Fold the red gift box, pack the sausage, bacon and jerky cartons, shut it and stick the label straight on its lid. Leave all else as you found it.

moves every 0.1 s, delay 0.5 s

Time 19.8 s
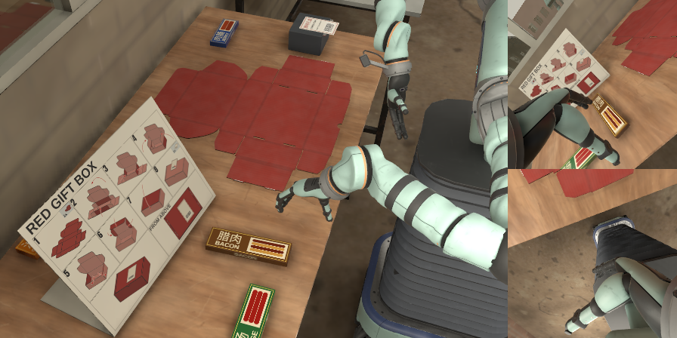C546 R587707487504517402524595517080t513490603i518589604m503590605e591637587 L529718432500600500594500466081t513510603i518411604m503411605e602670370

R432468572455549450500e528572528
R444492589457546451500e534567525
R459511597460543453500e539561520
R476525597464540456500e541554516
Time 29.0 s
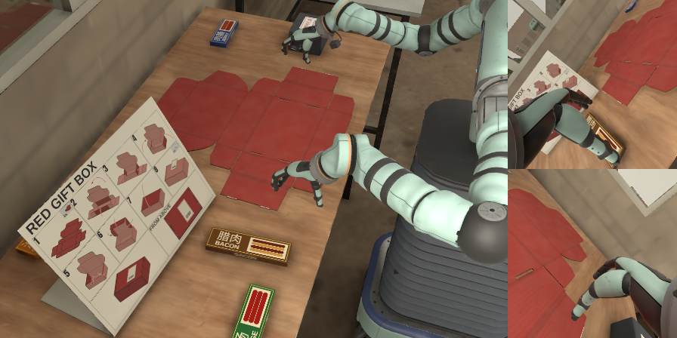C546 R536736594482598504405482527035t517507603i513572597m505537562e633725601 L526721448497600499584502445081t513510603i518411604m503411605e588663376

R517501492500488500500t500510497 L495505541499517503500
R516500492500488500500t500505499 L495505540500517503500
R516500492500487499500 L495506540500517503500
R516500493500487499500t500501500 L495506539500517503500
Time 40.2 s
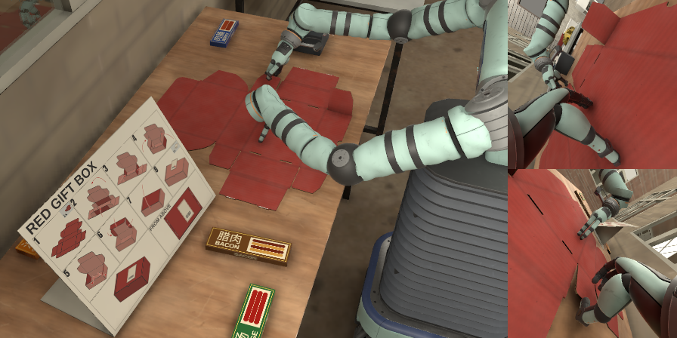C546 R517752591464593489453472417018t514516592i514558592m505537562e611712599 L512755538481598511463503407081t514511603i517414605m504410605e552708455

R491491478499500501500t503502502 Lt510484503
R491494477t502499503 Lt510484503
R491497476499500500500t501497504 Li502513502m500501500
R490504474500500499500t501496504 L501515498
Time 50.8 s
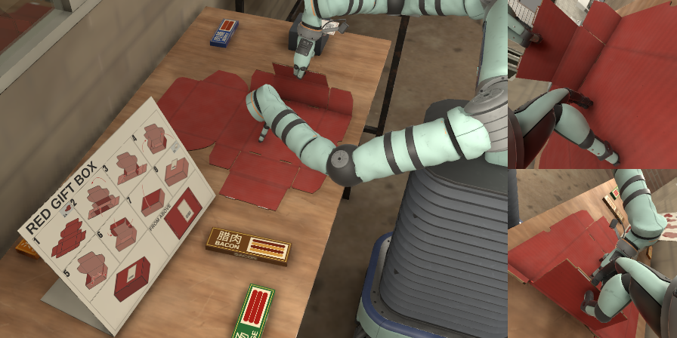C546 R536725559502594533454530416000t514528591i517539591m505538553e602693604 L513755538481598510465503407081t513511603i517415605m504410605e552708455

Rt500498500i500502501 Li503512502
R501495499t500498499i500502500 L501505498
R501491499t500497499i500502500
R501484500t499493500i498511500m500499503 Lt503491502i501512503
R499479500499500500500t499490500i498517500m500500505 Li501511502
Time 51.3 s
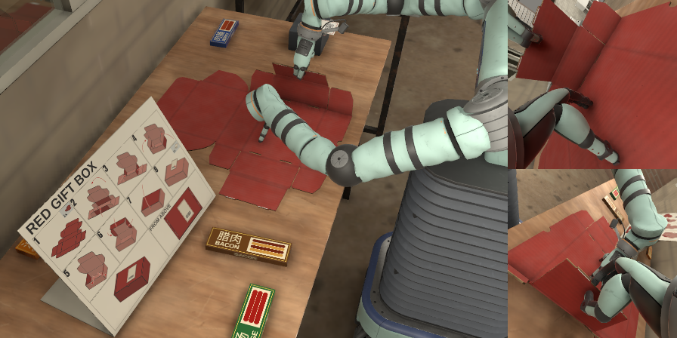C546 R536725559502595532454530416000t514527591i517539591m505538553e602694604 L512755538481598510465503407081t513510603i518414605m504410605e552708454

R490484498495500504500t500493500m500500505
R481492497492499507500t500499500m500500505 L501502497
R478496496490498508500t501503500m500500504 L502484495499500499500t502492502
R477496495489499509500t501504500m500499504 L504466490500498498500
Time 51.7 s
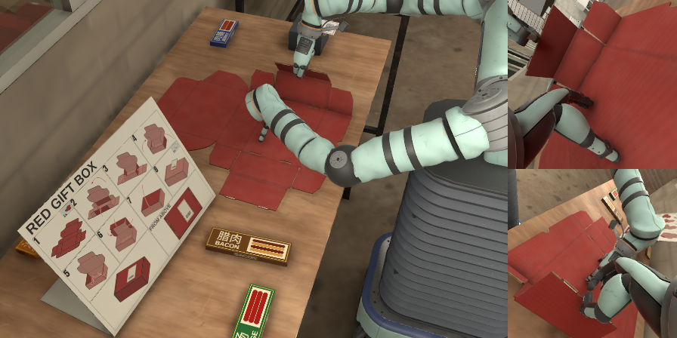C546 R536723559502595532454529416003t514524590i516542592m505538553e602692605 L512754538481598510465503407081t514509604i519415605m504410605e552707454

R478495494489499509500 L511469474502497497500t499504499i499493499
R481496495490499509500m500500501 L518485457502496496500t498508498i498487498
R489498496494499506500t500501500 L521494449502495495500t498509498i498488498
L521496449502495494500i499493498
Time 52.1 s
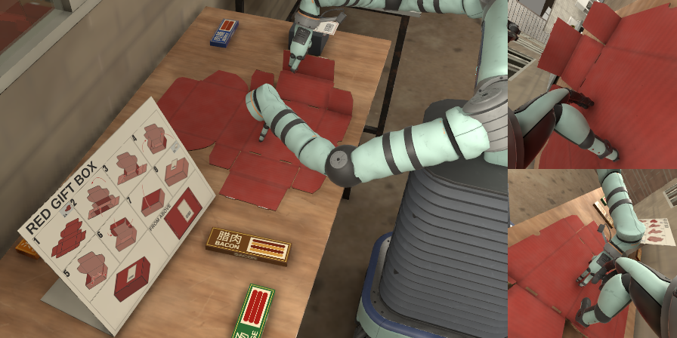C546 R532717558496596526453521414019t513516590i515558592m505537559e601691604 L512754538481598510464502407080t514506604i519418606m504410605e552707454

L520497450502495494500
R501499501 L520497450502495494500t499501500
L520496450502496494500
L520496450502496494500
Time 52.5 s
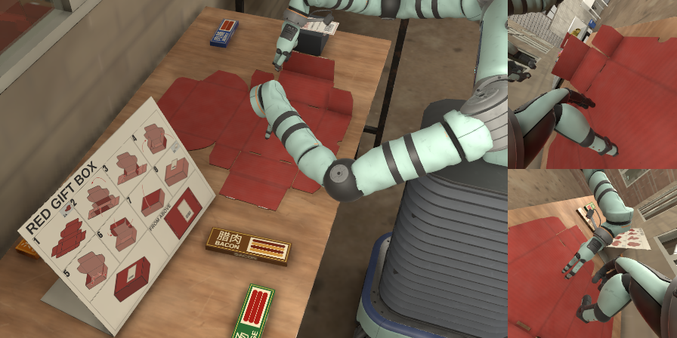C546 R521716556484598510453501412015t514520590i514559592m505536562e600695600 L516744527485598510469505405078t515505605i519418606m504410605e551706439

L520496450502495494500
L519496453501495494500
L513498471
L505499491500500498500
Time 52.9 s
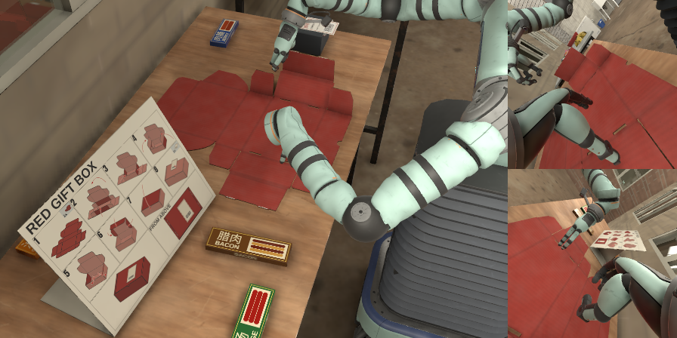C546 R520716555482598508454499411014t514521590i514559592m505537562e600696600 L525743505491599513477510403081t513511603i518412605m504410605e559706415

hold
L501499501
hold
hold
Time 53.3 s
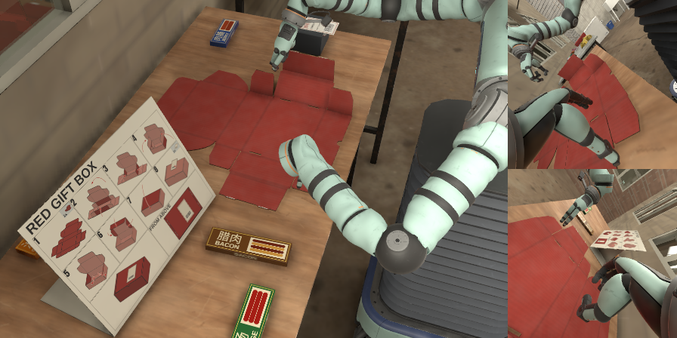C546 R520715555482598508454499411014t514521590i514559592m505537562e600696600 L533741483498599515486515402081t513511603i518412605m504410605e570701395

R503498500
R504498500 L502499501
hold
hold
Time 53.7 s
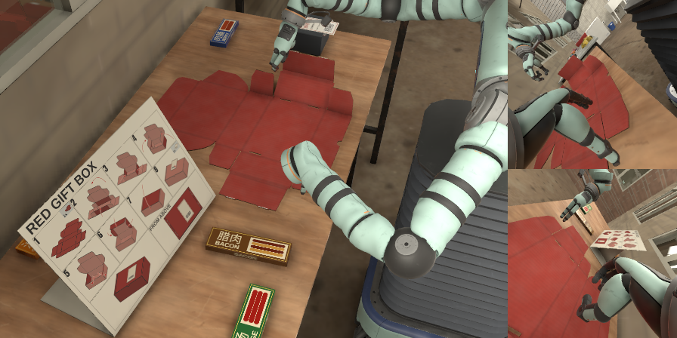C546 R520716555482598508454499411014t514521590i514559592m505537562e600696600 L534741481499599515486515402081t513511603i518412605m504410605e572700393

R502498500
hold
hold
Lm500504500
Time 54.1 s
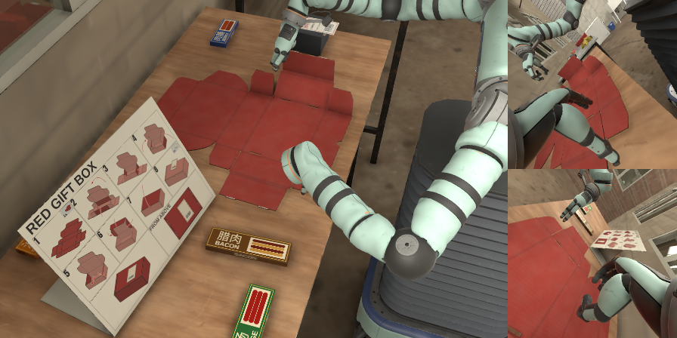C546 R520715555482598508453499411014t514521590i514559592m505537562e600696600 L534741481499599515486515402081t513511603i518412605m504410605e572700393

Li498499499m500522497
Li496499499m500543482
Li496498499m501546462
Li497497499m502529465
hold
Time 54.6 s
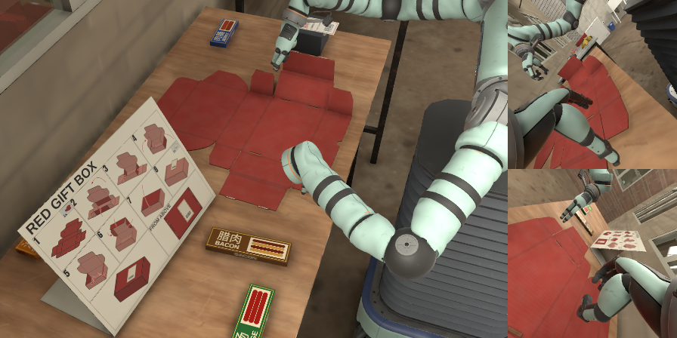C546 R521715555482598508454499411014t514521590i514559592m505537562e600696600 L534741481499599515486515402081t513511603i518412605m504410605e572700393

hold
Lm500501495
hold
Rt500497503i499505502m500500503 Lm500500497
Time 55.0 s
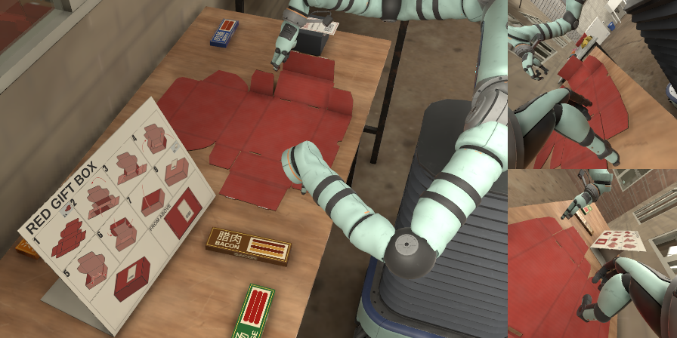C546 R520715555482598508454499411014t514521590i514559592m505537562e600696600 L534741481499599515486515402065t513511603i514414605m504453588e572700393

Rt500484511i499521506m499507517
Rt500467510i501538503m498534533
Rt499455497i504542496m498563527
Rt497464489i504530492m499562512
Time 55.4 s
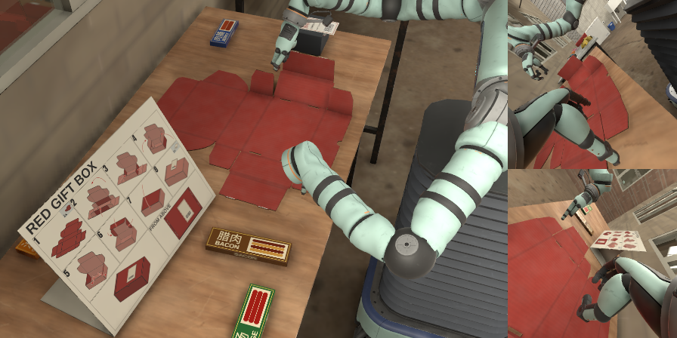C546 R521715555482598508454499411014t514521590i514559592m505537562e600696600 L534741481499599515486515402061t513511603i513411604m505463566e572700393

Rt498479487i503516493
Rt499492493m500520494
Rm500509496
R501501500 Lt500493502i500502501
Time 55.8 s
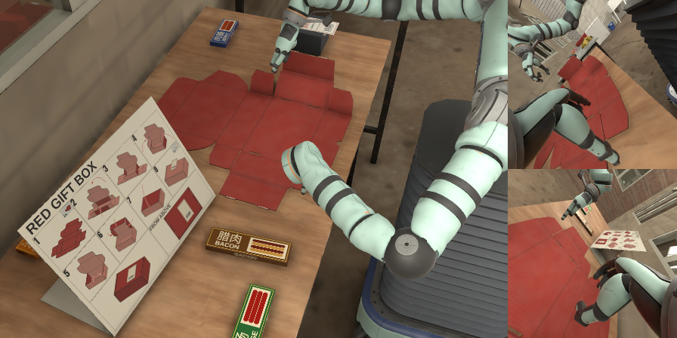C546 R521715555482598508454499411043t514506601i513579598m504544581e600696600 L534741481499599515486515402061t512511603i513411604m505463563e572700393

R498515493 L501502501t501490499i500507501
R495530486 L501506501t500487494i500511496
R494538483 L501508500t500488488i500512492
R494539483 L501507500501499501500t500490487i500509488
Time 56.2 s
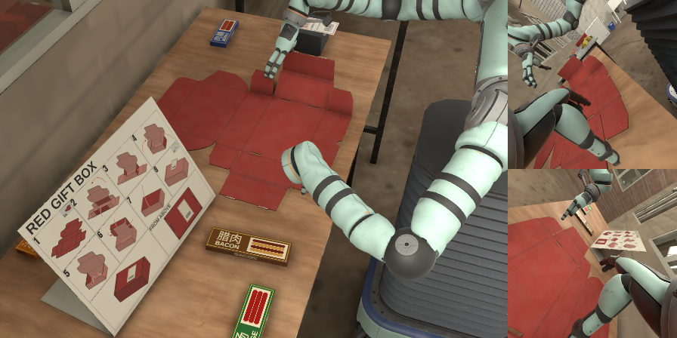C546 R521715555482598508454499411080t512470590i517610590m503606593e600696600 L534741481499599515486515402061t512511603i513411604m505463563e572700393

R497540488 L502507501t500489492i500509489
R500542495t500500499 L502507501t501488496i501510494
R501543500 L502507501t501490499i501510497
R501541501 L501508501t501496499
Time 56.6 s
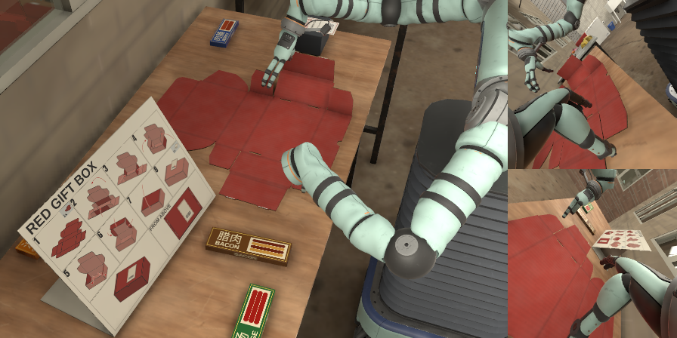C546 R519722552482598508454499411080t512469590i518610590m503611591e600700597 L534743481499599515486515402047t513500603i513419606m505463563e572701394

R501531500 L501508501i500505500
R502518500 L501507501t500501500i500504500
R502511500 L501507501
R502508500 L502507501501500500500t500497500
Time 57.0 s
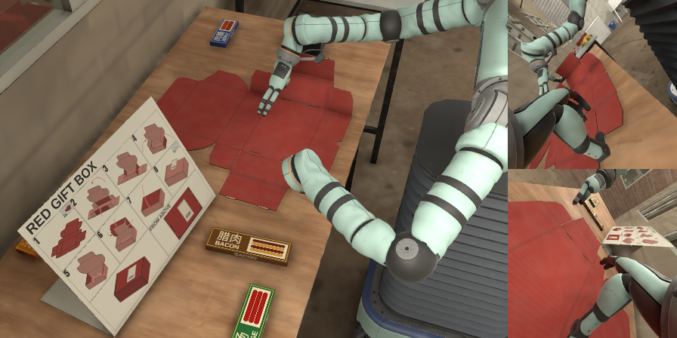C546 R517741546482598508454499411080t512469589i518610590m503611591e601708591 L534747481499599516487516402026t513486591i513433592m505463563e573704394

R501505501 L502504501t500497499i501504499m500500499
Lt500499500i500500499
Lt500499500i500499500
Ri500499500
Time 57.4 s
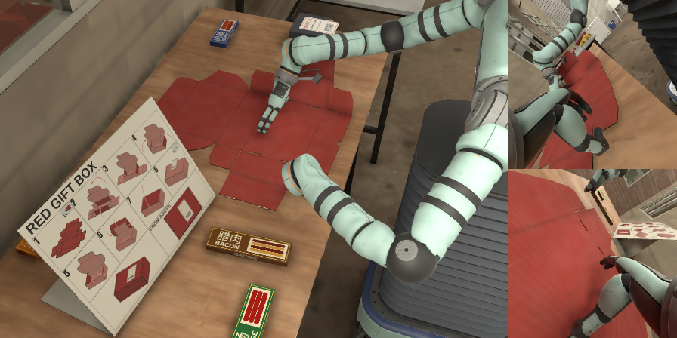C546 R517756547482598508454499411080t512469589i518610590m503611591e603713587 L534751481499599516487516402018t514482590i514440592m505463563e574706395

hold
hold
Rt500500501 L500498501
hold
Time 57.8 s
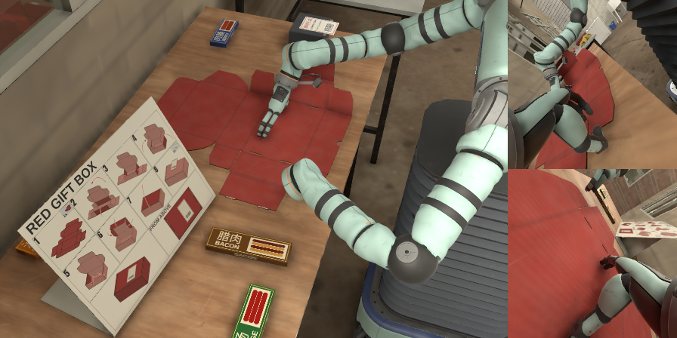C546 R517758546482598508454499411080t513469588i518611590m503611591e603714586 L534753481499598517487517402014t514480590i515444591m505463562e575708396

hold
L501498501
hold
hold
R501500500
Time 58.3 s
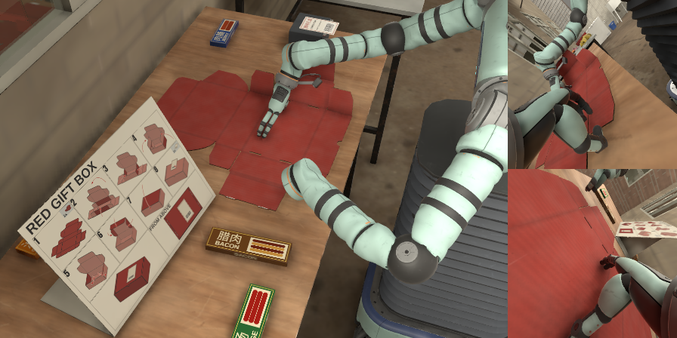C546 R517758546482598509454499411080t513469589i518610589m503611591e603714586 L534753482499599517487517402014t514479590i514442591m505463562e575708396

R501503500t499500500
R502505501
R502508501i500500501
R501510501m501499500
R501511501t501501500m502499501
hold
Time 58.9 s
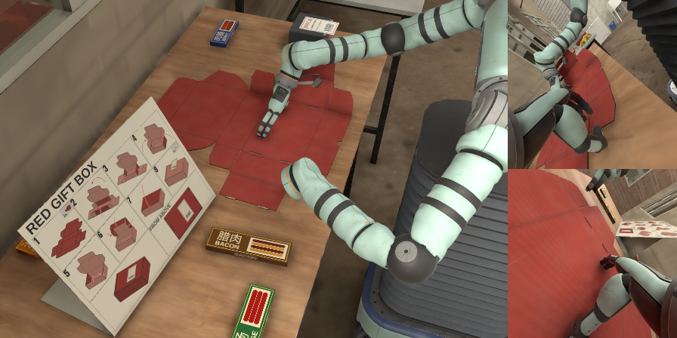C546 R517758546482598509453499411080t513468589i518610589m503611591e603714586 L534753482499599517487517402014t514479590i514442591m505463562e575708396

R500511501i502498502
Rt503501501m503498502
R501511501i502497502
Rt503501501
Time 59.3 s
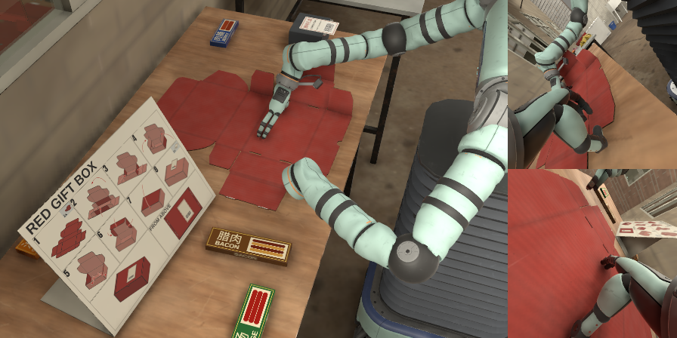C546 R517759546481598509453499412080t511468589i517612589m502612590e603714585 L535753482499598517486517402014t514479590i514442591m505463562e575708396

R501512501i502496502m503497503 L499501500
R501513501t504501502i502496503 L498507499
L498510500
Rt504501502 L499509503
Rm504496504 L501506507
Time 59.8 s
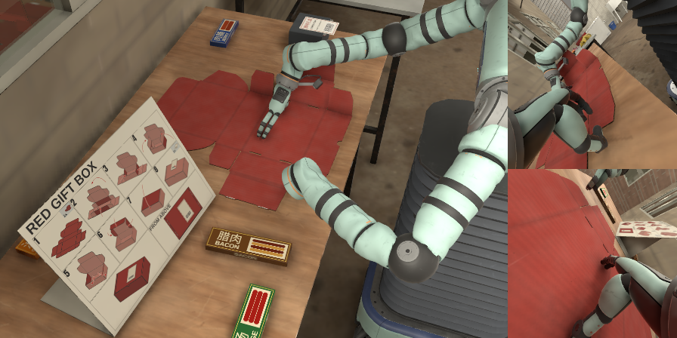C546 R517759546481598509453499412080t511469588i517612589m502612589e603714585 L534753482499598517486517402014t514479590i514442591m505463562e574708396

Rt505501502i502496504 L502502510
L503500510
Ri502495504 L502500507
Rt505502502 L501498505
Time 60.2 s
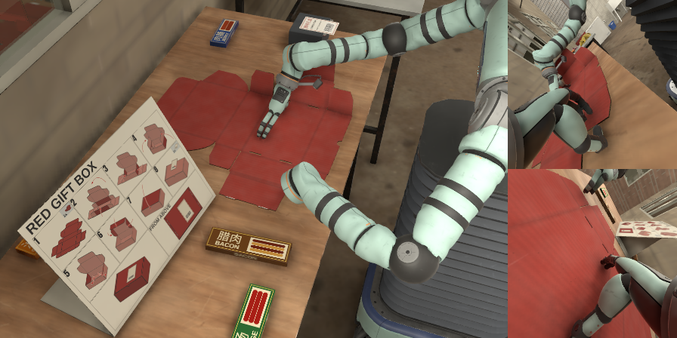C546 R517759546481598509453499412080t511468588i517611589m503612590e603714585 L534757481499598517486517402014t514479590i514442591m505463562e575709397

L501495504501500500500
L500492504503500499500
Rt505502503m504496503 L500489504505500499500t501497499
Ri501495503 L501486504508500499500m500500501
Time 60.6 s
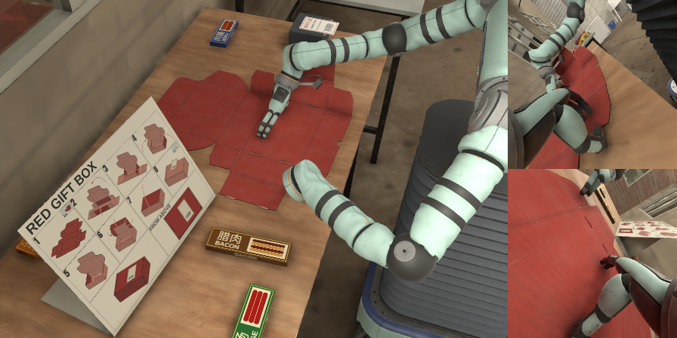C546 R517759546481598508453498412080t512468588i518611590m503611590e603714585 L535758485498599517486517402015t513480591i514442591m505463562e574711399

L502483506510500499500t501496497
L502481508509500499500t502495497
L504480512506500499500t502494497
Rt506503503 L505481516503500499500t502494498
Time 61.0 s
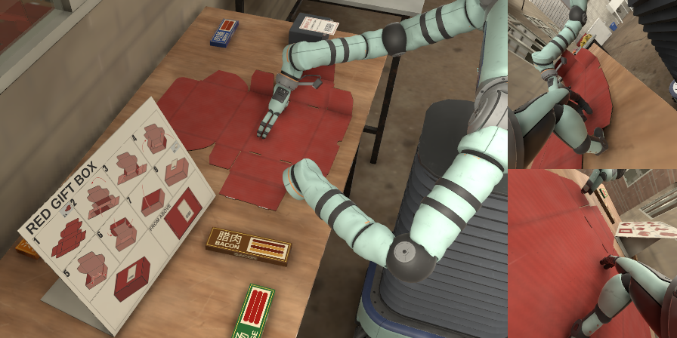C546 R517759546481598508453498412080t512468588i518611590m503611591e603714585 L535755485499598520486519403017t514482592i514442591m505463562e574711399

L506484519502500499500
L507487521t502495500
L508489522502500499500
Rm504495503 L508492523
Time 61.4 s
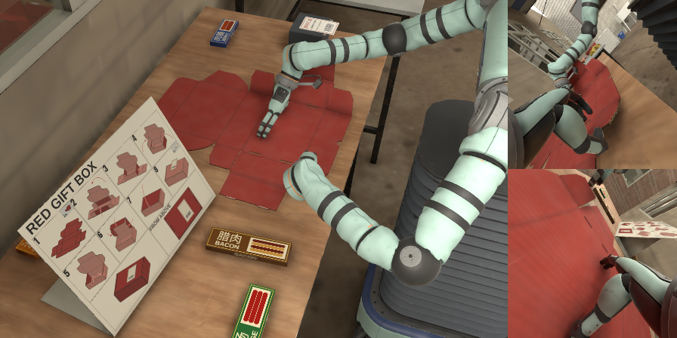C546 R517759546481598508453498412080t512468588i518610589m503611591e603714585 L536748487500595532486531406017t514482590i514442591m505463563e576711397

L508496524501500500500t501501502
Rt506503504 L509501526t500503503
Rm504495504 L510508528498500500500t500504503
L510514529495500501500t499505503
